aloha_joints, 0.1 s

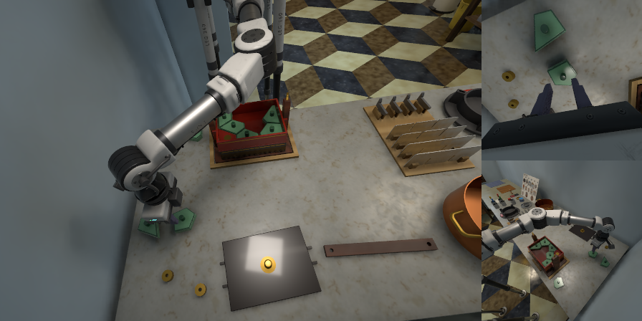R joints -5 90 97 57 85 84 43, 851 -263 88, 0 -1 -100, -100 8 0, 38. Torso joints 668. Base. Camera 1078 -57 623, -56 -2 -83, 9 99 -9
[-0.092, 1.575, 1.697, 0.998, 1.491, 1.462, 0.754, 0.34, 0.668, 0.000, 0.000, 0.000]

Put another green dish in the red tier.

[-0.094, 1.569, 1.701, 1.000, 1.498, 1.451, 0.755, 0.34, 0.668, 0.000, 0.000, 0.000]
